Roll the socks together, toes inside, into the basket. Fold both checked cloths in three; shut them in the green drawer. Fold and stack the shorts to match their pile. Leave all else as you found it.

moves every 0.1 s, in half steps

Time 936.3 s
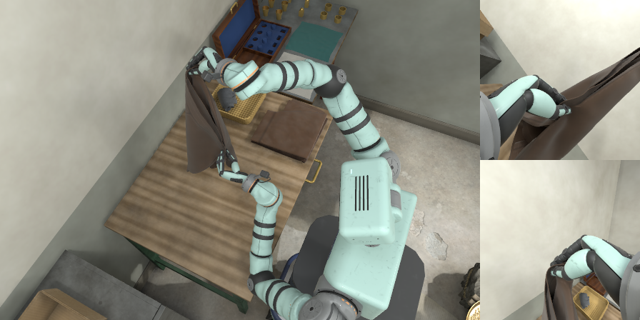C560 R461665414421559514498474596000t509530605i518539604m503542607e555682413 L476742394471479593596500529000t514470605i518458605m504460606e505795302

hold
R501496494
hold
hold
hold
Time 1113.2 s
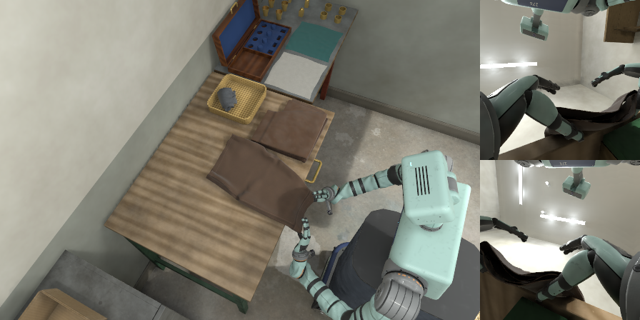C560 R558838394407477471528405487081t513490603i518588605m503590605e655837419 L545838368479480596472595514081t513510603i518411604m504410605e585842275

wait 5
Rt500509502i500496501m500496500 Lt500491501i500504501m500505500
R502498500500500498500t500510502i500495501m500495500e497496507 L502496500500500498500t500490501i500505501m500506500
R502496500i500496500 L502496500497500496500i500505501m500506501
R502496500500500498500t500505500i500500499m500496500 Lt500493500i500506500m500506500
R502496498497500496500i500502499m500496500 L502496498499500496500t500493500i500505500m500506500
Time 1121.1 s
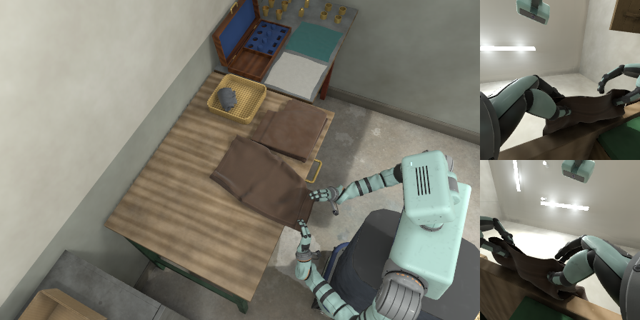C560 R559837394405489472513401494027t513520604i518560605m504560605e662836421 L546837368477491597487599506001t514471605i518457606m505459606e591842271

Rm500495500
Rt500503500i500495500m500495500
Rt500503500i500495500m500495500
Rt500503500i500495500m500495500
Rt500503500i500495500m500495500
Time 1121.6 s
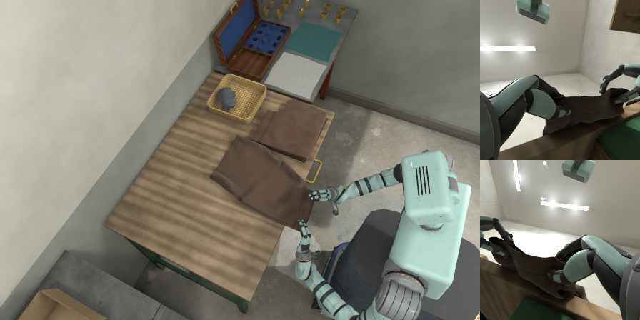C560 R559837394405489472513401494016t513524604i518552605m504552605e662836421 L546837368477491597487599506001t514471605i518457606m505459606e591842271

Rt500503500i500495500m500495500
Rt499503500i500495500m500495500
Rt499504500i500495500m500495500
Rt499504500i500494500m500495500
Rt500505500i500494500m500494500
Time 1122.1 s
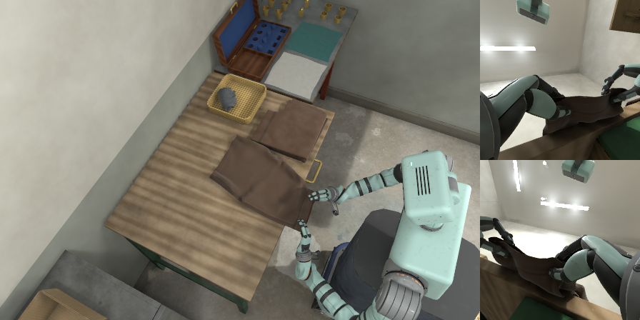C560 R559837394405489472513401494006t513527604i518546606m504546606e662836421 L546837368477491597487599506001t514471605i518457606m505459606e591842271

Rt500505500i500493498m500494499
Rt500506500i500493498m500494499
Rt501509498i499494498m500496498
Rt502523492i498487494m501492496
Rt504535483i497479488m501488493
Rt505537480i496476486m501487492
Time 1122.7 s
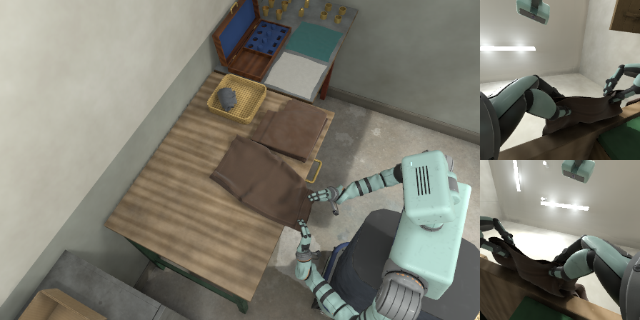C560 R559837394405489472513401494000t513528605i518541605m504542606e662836421 L546837368477491597487599506001t514471605i518457606m505459606e591842271

hold
Rm501487492
Rt504536481
hold
Rm502487492
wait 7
R502492500 L502492500
R502480500e503488493 L502480500e496484499
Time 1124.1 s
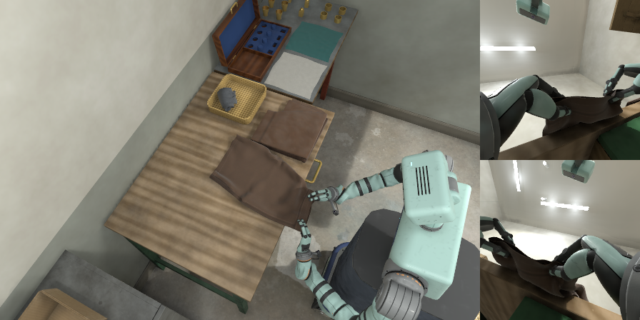C560 R559836394405489472513401494000t513529605i518541605m503541606e662836421 L546836368477491597487599506001t514471605i518457606m505459606e591842271

R500464500e501470485 L502464498500500502500e492464500
R502450498e501458484 L502450498e492450500
R504444497e503456485 L504444497e493448497
R502448500e501456487 L502450500e494450499
R500456500e499458488 L500456500e495452503
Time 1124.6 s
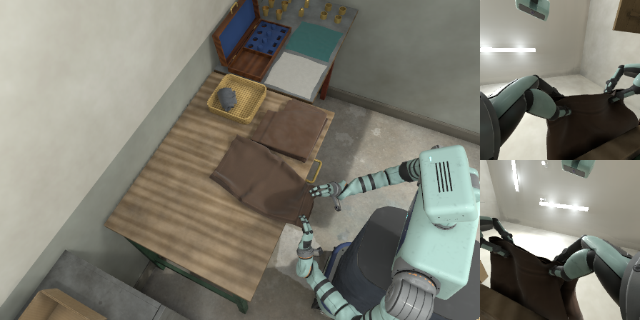C560 R559824394405489472513401494000t513529605i518541605m503541606e663826417 L546824368477491597486599506001t514471605i518457606m505459606e589829270

R500460498e498458488 L500458500e496454503
R502460498e498458488 L502460500e496454503
R502460500e499458488 L502460498e498454502
R502462500e498460488 L502462498e496454503
R502472498e495462487 L502472500500500498500e495456507
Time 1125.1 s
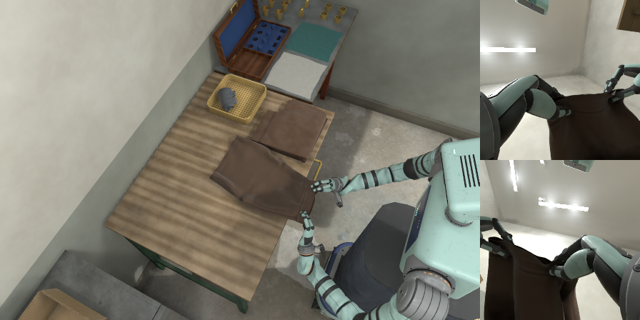C560 R559813394405489472513401494000t513529605i518541605m503541606e663814414 L546813368477491597487599506001t514471605i518457606m505459606e589816270

Re495476487 Le497470505
hold
R500500500
hold
hold
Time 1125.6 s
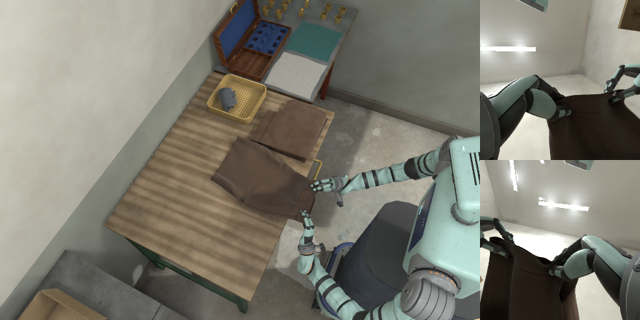C560 R558812394404489472513401494000t513529605i518541605m503541606e662811412 L546812368477491597488599506001t514471605i518457606m505459606e588813271

hold
R502490498499500494500 L502492498497500496500
R502488498496498491500 L500488498496500491500
R502484498491496488500 L500484498493500487500
R500480498488494484500 L500482498490500484500
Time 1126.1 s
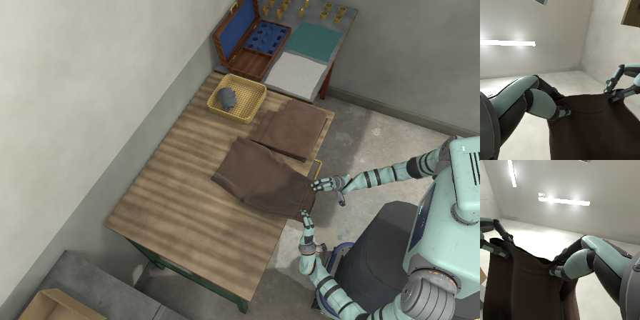C560 R558811393404494471506400498000t513529605i518541605m503540606e665811413 L545811368476496597494600502001t513471605i518457606m505459606e590813268

R500478498488494480500 L499480496490500480500
R502478498487494478500 L497478496489500478500
R502476498487492478500 L497478496491500477500
R500476500487492478500 L497478496489500478500
R498476500488494480500 L496478499489500478500
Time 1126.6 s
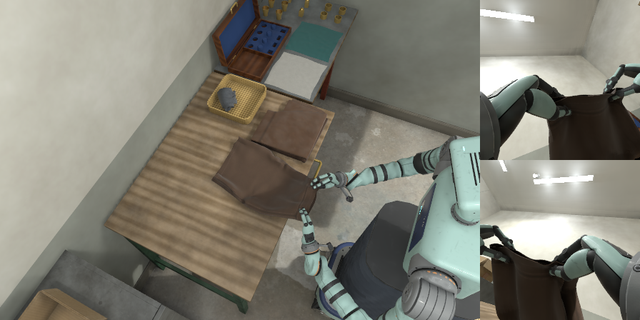C560 R558806393407510464485402510000t513529605i518541605m503540606e671808418 L544806367477511597515599492001t513472605i518457606m505459606e592812262

R498474498488494480500 L496476499489500478500
R498474498487494478500 L497476496489500478500
R498474498487494478500 L497476496489500478500
R498474498487494478500 L498476498489500478500
R498474500487494478500 L496476499489500478500
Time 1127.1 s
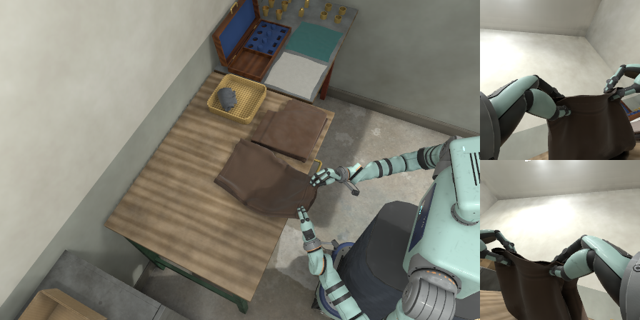C560 R557800393413525457464409520000t513529605i518540605m503540606e673806422 L543801367482526595536591482001t513472605i518457606m505459606e592811258

R496474501488492480500 L496476499489500478500
R496472499488492480500 L496476499489500478500
R496472499487494478500 L494474499489498478500
R498472498487494478500 L494474499487498478500
R498472498487496478500 L496474499487500478500
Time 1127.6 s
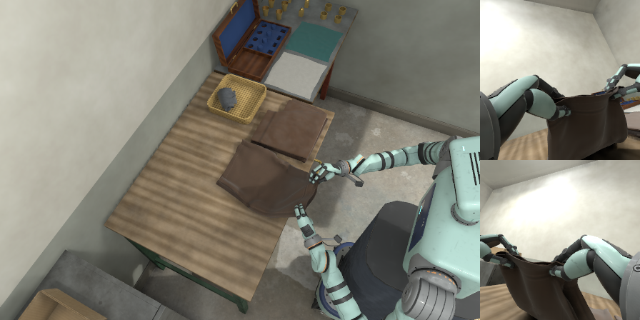C560 R556794392423536448445421527000t513529605i518540605m503540606e672804426 L541796367488540591555579473001t513472605i518457606m505459606e589810256

R496472499489500476500 L495474497489500476500
R496472499489500476500 L495474497489500476500
R496472499489500476500 L494474499489500478500
R494470499491502475500 L494474499487500478500
R494470501491502477500 L494472499487500478500
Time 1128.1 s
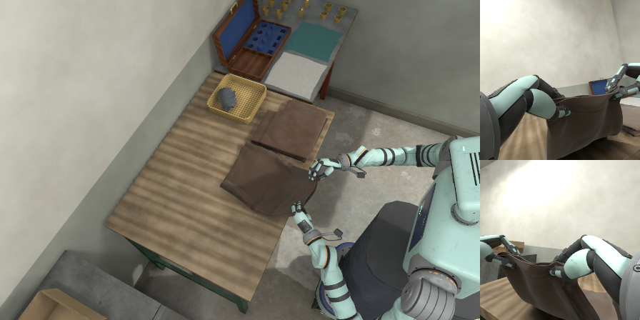C560 R554787392433547443428440535000t512529605i518540605m503540606e668806423 L540790367499551586571560465001t512472605i518458606m505459606e582808258

R494470501491502477500 L496472499489500476500
R492468500491502475500 L496472499489500476500
R492468500491502475500 L494472499487500478500
R492470502491502475500 L492472500487500478500
R492470502491502477500 L494472499489500478500
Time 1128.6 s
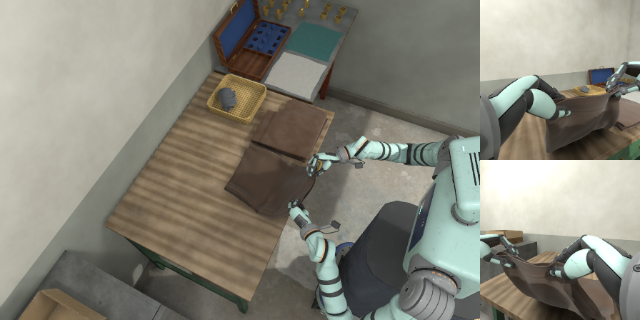C560 R552780393444556439417462541000t512529605i518540605m503540606e656804426 L538783367512559580583538459001t512472606i518458605m505458606e572805262

R492472502492500479500 L496474501490500480500
R496476499492500483500 L496478499491500486500
R498482498496500489500 L498484498494500489500
R500488500499500494500
R502494500 L502494500
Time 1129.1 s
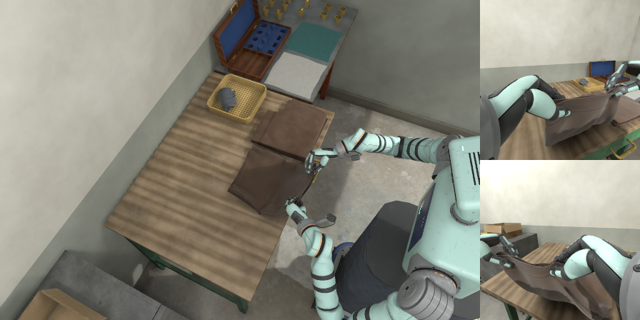C560 R550776393452560436413475543000t512529605i518540605m503541606e648800431 L537779367520562576587524457001t512472606i518458605m505458606e564801265

hold
hold
hold
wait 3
B496500500
B485500500
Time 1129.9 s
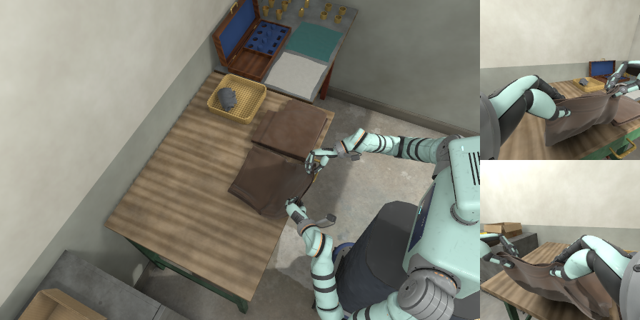C560 R550776393452560436413476543000t512529605i518540605m503541606e649800430 L537779367520563575587524457001t512472606i518458605m505458606e565800265

L507494496500500500500 B471500499
B462500499
L514490491 B464500500
B474500500
hold
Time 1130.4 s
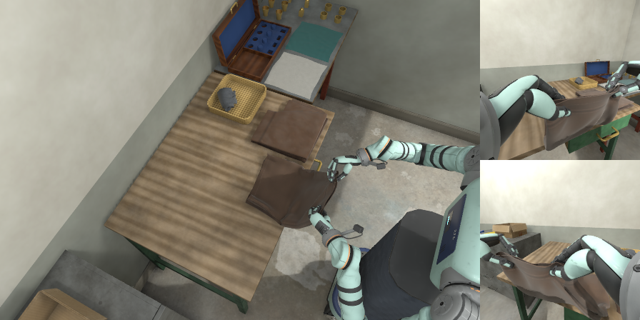C560 R569774384451560437413474543000t512529605i518540605m503541606e664800423 L555778358519562576587525457001t512472606i518458605m505459606e579800257

hold
hold
hold
R513492493500500500500
hold
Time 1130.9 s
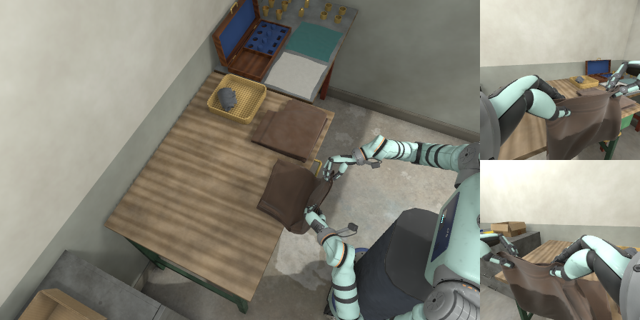C560 R566775385452560436413476543000t512529605i518540605m503541606e664800423 L552779359520563575587524457001t512472606i518458605m505459606e579800257

hold
hold
hold
hold
R507494496 L507494496
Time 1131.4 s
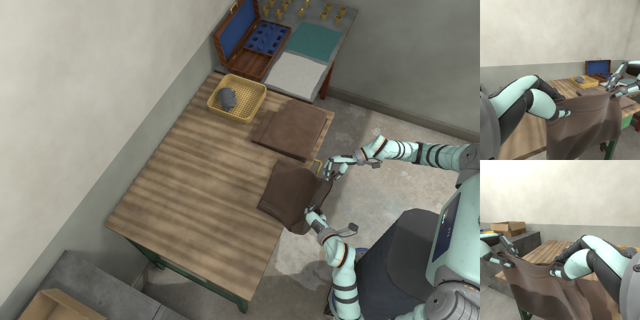C560 R566776385452560436413476543000t512529605i518540605m503541606e664800423 L552779359520563575587524457001t512472606i518458605m505459606e579800257

R515490493 L515490493500500500500
R518486490498500498500 L518488490500500498500
R518486490497500496500 L518486490499500496500
R516486490 L516486490
R518486490498498498500 L516486490498500498500
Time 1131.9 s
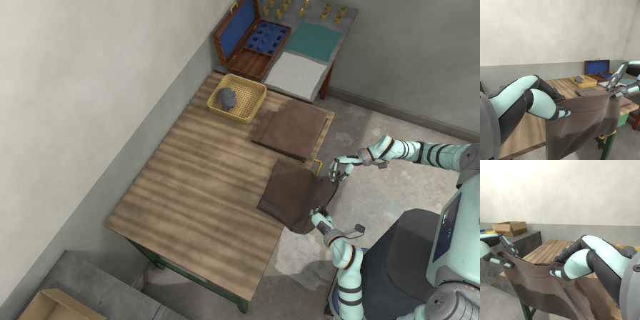C560 R570773383452560436413478544000t512529605i518540605m503541606e664799424 L556777357521563575587523457001t512472606i518458605m505459606e579800256

R517488492 L517488492497500496500
R513488493500500498500 L515490495
R507492496500500498500
hold
hold
Ri496478487 L502496498
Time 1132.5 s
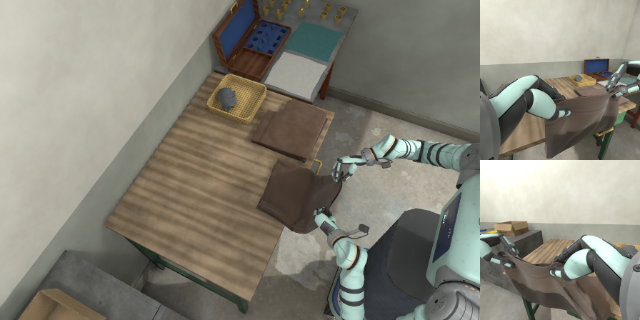C560 R572772382454560435412479543000t512529605i518540605m503541606e664798425 L559775356522563574588521457001t512472606i518458605m505459606e579800256

hold
R504496497
R505496497
R504496497
hold
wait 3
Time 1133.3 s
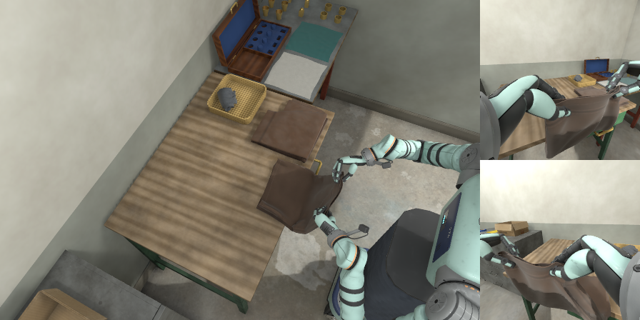C560 R572772382454560435412479543000t512529605i518540605m503541606e664798425 L559775356522563574588521457001t512472606i518458605m505459606e579800256

B508500500
B523500500
B536500500
B542500499
B539500499
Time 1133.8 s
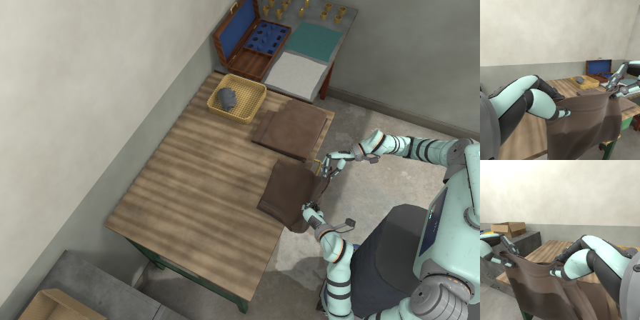C560 R560772388454560435412479543000t512529605i518540605m503541606e652798431 L546775362522563574588521457001t512472606i518458605m505459606e566800263

B528500500
hold
hold
hold
hold
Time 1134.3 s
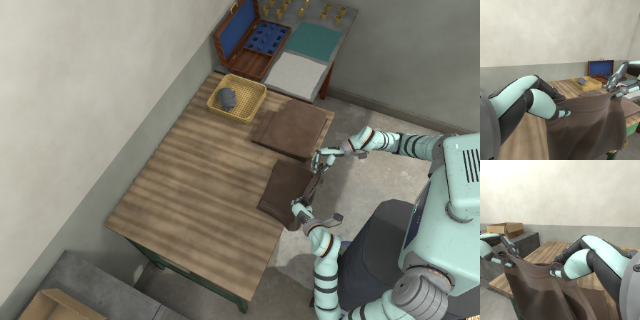C560 R556771390453560435412478543000t512529605i518540605m503541606e646799434 L542774365522563575587522457001t512472606i518458605m505459606e560800265

hold
hold
hold
hold
hold
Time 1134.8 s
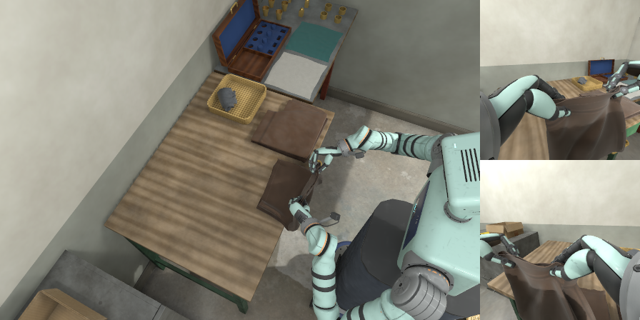C560 R553772391454560435412479543000t512529605i518540605m503541606e646798434 L540775366522563574588521456001t512472606i518458605m505459606e560800266

hold
hold
R493504504500500498500 L495504503500500498500
R489508504497500495500 L489508504497500495500
R485512507494500493500 L485512507496500493500
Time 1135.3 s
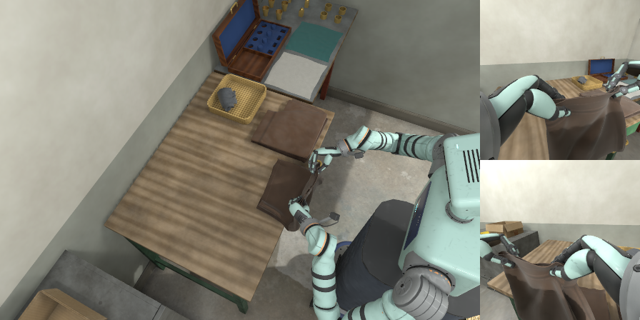C560 R552773392455561435412481543000t512529605i518540605m503541606e645798434 L539776366523563574588519456001t512472606i518458605m505459606e560799266

R482516510496500491500 L483518508496500491500
R478520511496500489500 L479522508494500489500
R474524512494500489500 L476522511494500489500
R474524514494500489500 L476524511494500489500
R474522514494500489500 L476524511494500489500
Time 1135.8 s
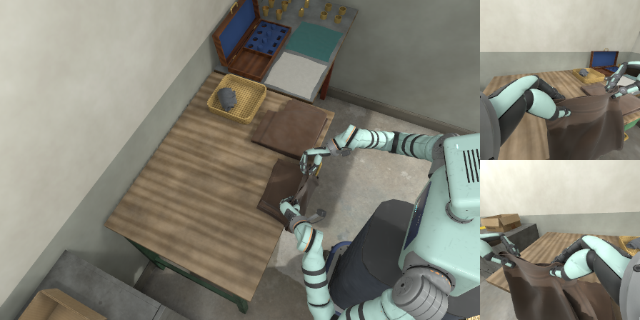C560 R546780395461561431410493544000t512529605i518540605m503541606e642797435 L533783369530564570589507455001t512472606i518458605m505459606e557798268

R474522514496502489500 L476522511496498489500
R476524511496502489500 L478524511496498489500
R476524511496500489500 L478524511494500489500
R476524513494500489500 L476522511494500489500
R476524513494500489500 L476524511494500489500
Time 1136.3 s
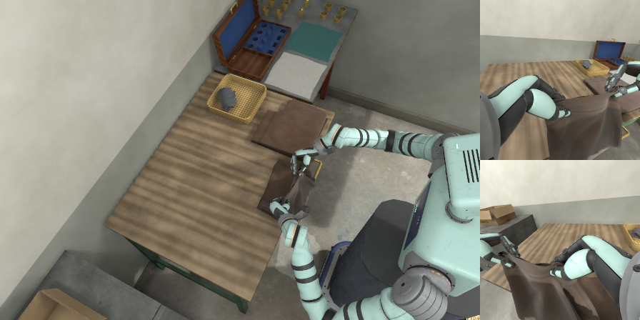C560 R538787398468561428410505544000t512529605i518540605m503541606e637795435 L526791372537564567589495456001t511472606i518458605m505459606e554796271

R476522513496500489500 L478524511494500491500
R476524513496502489500 L478524511496500491500
R476524513496502491500 L478524511496498491500
R478522511496500491500 L478522511494498491500
R480518510496500491500 L480520510494500491500
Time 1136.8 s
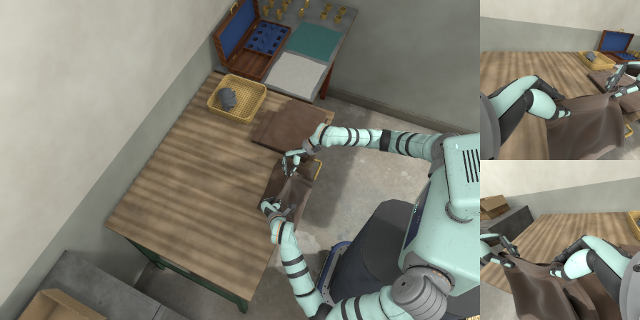C560 R532794402474561425411515544000t511529605i518540605m503541606e632793435 L520797375543563564589485456001t511472606i518459605m505459606e551794275

R484514510496500493500 L485516507496500493500
R489510504 L491510504
R496504501500502498500e492504491 L496504501
L500498500500500500500
hold
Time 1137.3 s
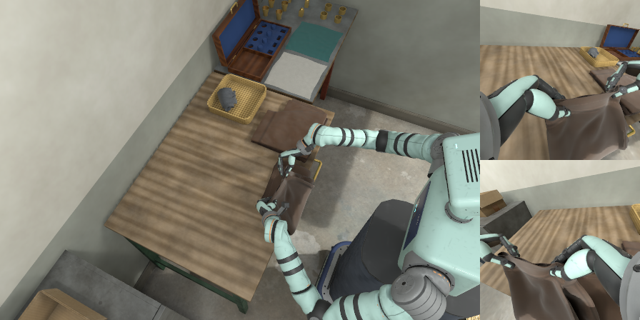C560 R528798403477560424412521543000t511529605i518540605m503541606e629793434 L516801377546563563588480456001t511472606i518459605m505459606e550794277

hold
hold
hold
R500496500
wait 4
R502496500 L502494500
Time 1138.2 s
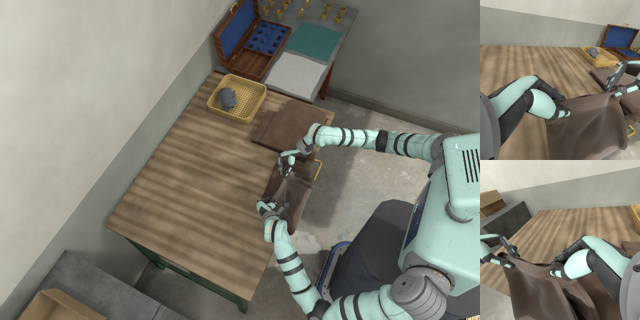C560 R528798403476560424412521544000t511529605i518540605m503541606e629793434 L516801377546563563588480456001t511472606i518459605m505459606e550793277

R502494500e495504503 Le497506505
Re493510508 Le493514506
Re490516512 L502496498e486518503
Re487520515 Le480520502
Re485524517 L502494500e476522503
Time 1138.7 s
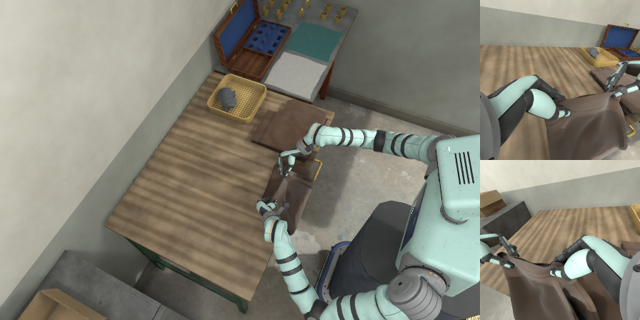C560 R528798403476560424412521544000t511529605i518540605m503541606e627796436 L516801377546563563588480457001t511472606i518459605m505459606e548797277

Re484524520 Le474524503
R502492500e482524520 Le473526506
Re480526521 Le473526506
R502494500e480524521 Le471524506
R502496500e481522518 Le473520506
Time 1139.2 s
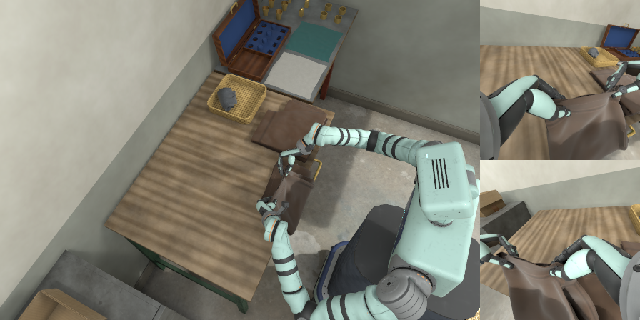C560 R528798404476560424412521544000t511529605i518540605m503541606e623803442 L516801377546563563588480457001t511472606i518459605m505459606e541805278

Re485518515 L502498500e477518505
R502496498e486514513 Le483514506
Re489510508 Le487510505
R504498499 L504498497
hold
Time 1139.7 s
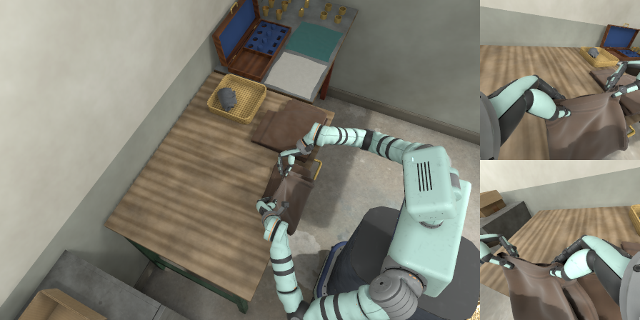C560 R528798404476561424412521544000t511529605i518540605m503541606e620807445 L516801377546563563588480457001t511472606i518459605m505459606e536808278

hold
R502498498
hold
hold
hold
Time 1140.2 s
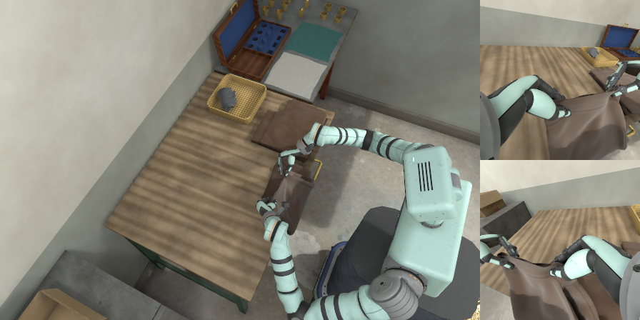C560 R528798403476560424412521544000t511529605i518540605m503541606e620806445 L516801377546563563588480456001t511472606i518459605m505459606e536808278

hold
R496502503498500498500 L496502503498500498500
R491508506497500496500 L489506506497500496500
R483512508497500495500 L483512508497500495500
R477516509497500495500 L480516510497500495500
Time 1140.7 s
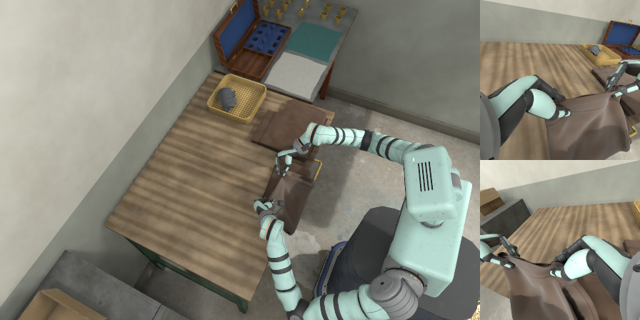C560 R525800405478559422413524543000t511529605i518539605m503541606e618806444 L513804379548563561587476457001t511472606i518459605m505459606e536807280

R476518511497500495500 L476518511496500493500
R476520513496500493500 L476518513496498493500
R474520514496500493500 L474520514496498493500
R474520514496500493500 L474520512496500493500
R476520511496500493500 L476520511496500493500
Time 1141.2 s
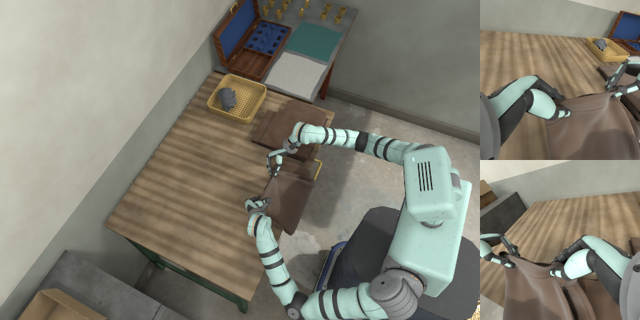C560 R517807409483558420415532541000t511529605i518539605m503541606e613805442 L506810382553561559585467458001t511473606i518459605m505459606e534806285

R476522511496502493500 L476522513496500493500
R474522512496502493500 L476522511494500493500
R474522514496500491500 L476522511494498493500
R476522513496500491500 L476522513496498493500
R476522513496502493500 L476522511496500493500
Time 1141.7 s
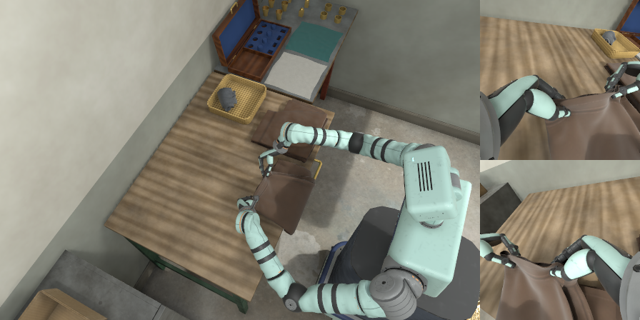C560 R510814412488556418418541540000t511529605i518539605m502541606e607802439 L498817386558559557582459459001t511473606i518459605m505459606e533804291

R476522511498502492500 L478522511496500491500
R478524511496500491500 L478522511496498491500
R478522513496500493500 L478522511494498493500
R476522511496502493500 L478522511494500493500
R478522511496502493500i496478487 L480522510496500493500
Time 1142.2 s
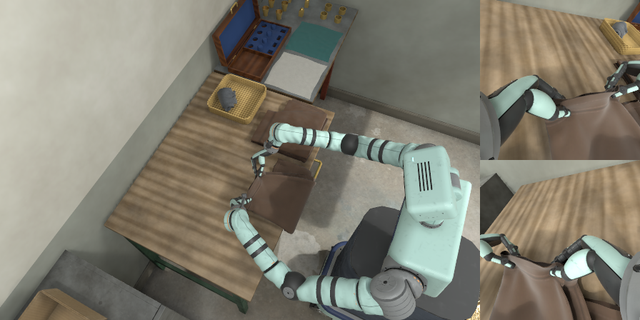C560 R503821416492553415422549538000t511529605i518539605m502541606e599798435 L492824389563556554577450461001t511473606i518459605m505459606e532800300

R482520510498500492500 L482518510497498495500
R485514507499500494500 L485514507497498496500
R491508504499502496500t506537481 L491510504497500496500
R498502502
R502498500 L502498500
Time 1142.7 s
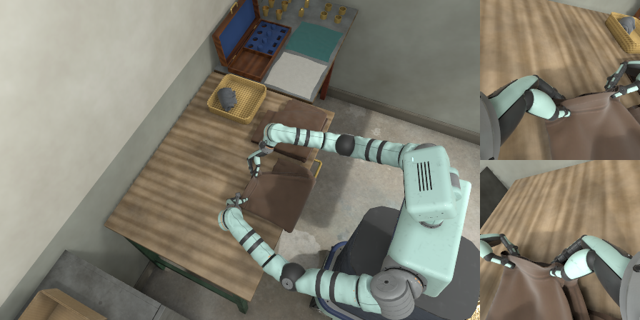C560 R499825417494552415424553537000t511528605i518539605m503541606e594794431 L488828391565554553576446462001t511473606i518459605m505459606e531796306

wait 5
R504496497
hold
hold
R500502500501500504500 L500502500500500502500
R496510503504500507500 L496508501501500504500
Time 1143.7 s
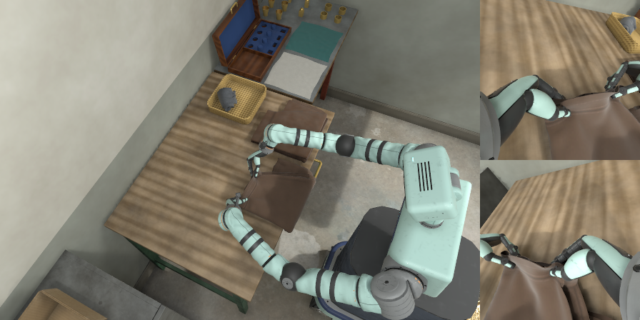C560 R499826418493553415423551538000t511528605i518539605m503541606e594794431 L488829391564555553576447462001t511473606i518459605m505459606e532796306

R496514503504500507500 L495510503503500504500
R496512501504500507500 L495508503503500504500
R498506500 L498502500
R502500500 L500498500500498502500
hold
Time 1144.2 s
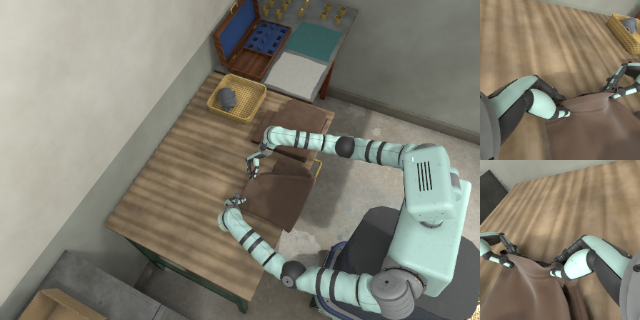C560 R498829418491554416421547539000t511528605i518539605m503541606e593795430 L486831392563556554578450462001t511473606i518459605m505459606e532796308

L504496497
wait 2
Rt506536481i496479487 Lt506462481
Rt504527488i498488493m501494496 Lt505472488i498513493m499505496
Rt502508496i500505499m501508499 Lt503492496i499496499m499492499
Rt502493499i500516501m501518501 Lt502506499i500485501m499485500
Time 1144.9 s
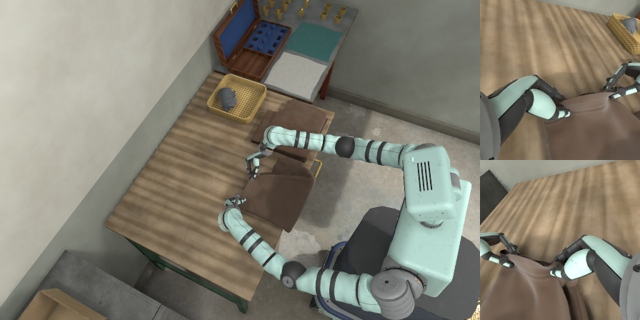C560 R498829418491554416421547539000t511530605i518542605m502543605e594795430 L486831392563556554578450462003t511472605i518457605m504456605e532797308

Rt502489500i500518500m501516500 Lt502509499i500483500m500487500
Rt501487501i499517500m501512500 Lt501511500i500484499m500488500
Rt500494500i499507500m501504499 Lt500505500i500493499m500495500
Ri500501500 Li500499500
Rt500501500m500499500
